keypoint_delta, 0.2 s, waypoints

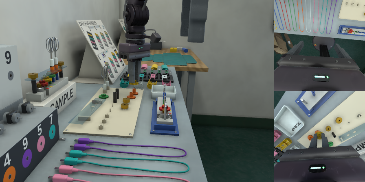R -5 200 804, -1 100 0, -64 -1 -77, 14. L 85 19 393, 0 100 0, 9 0 100, 110. Base. Camera 1082, 1 29 96, 100 -2 0

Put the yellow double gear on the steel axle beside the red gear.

R522483460505500491500500510 L500500500 B500500500
